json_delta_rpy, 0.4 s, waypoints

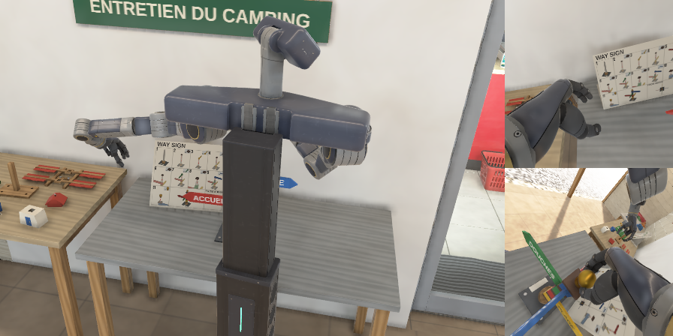R 392 219 1089, -1 6 -100, -53 84 5, 26, tips 14 23 124, 24 65 125, 6 63 125, -10 43 56, -22 42 51. L 314 684 1039, 15 -40 -91, -94 -35 0, 56, tips 15 -12 125, 24 -82 125, 6 -83 125, -10 -40 66, -21 -40 59. Base. Camera -1131 -315 1938, 84 26 -48, 31 -95 3

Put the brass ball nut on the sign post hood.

{"right": {"position": {"x": 1.4, "y": -1.6, "z": -0.1}, "rotation": {"roll": 0.0, "pitch": -0.3, "yaw": -37.7}, "grip": 0.12, "thumb": {"thumb_x": 1.6, "thumb_y": 10.0, "thumb_z": -1.8}, "index": {"index_x": -0.7, "index_y": -5.2, "index_z": -0.5}, "middle": {"middle_x": -0.2, "middle_y": -4.9, "middle_z": -1.9}, "ring": {"ring_x": 0.0, "ring_y": -0.1, "ring_z": 0.1}, "little": {"little_x": 0.4, "little_y": 0.0, "little_z": 0.0}}, "left": {"position": {"x": 0.3, "y": -0.4, "z": 0.4}, "rotation": {"roll": 0.3, "pitch": 0.3, "yaw": -0.5}, "thumb": {"thumb_x": 0.1, "thumb_y": -0.1, "thumb_z": 0.0}, "index": {"index_x": 0.1, "index_y": -0.9, "index_z": -0.2}, "middle": {"middle_x": 0.0, "middle_y": 0.2, "middle_z": 0.0}, "ring": {"ring_x": 0.0, "ring_y": 0.0, "ring_z": 0.1}, "little": {"little_x": -0.7, "little_y": 0.0, "little_z": 0.4}}, "base": {"forward": -0.2, "left": 0.1, "turn_left": 0.0}}
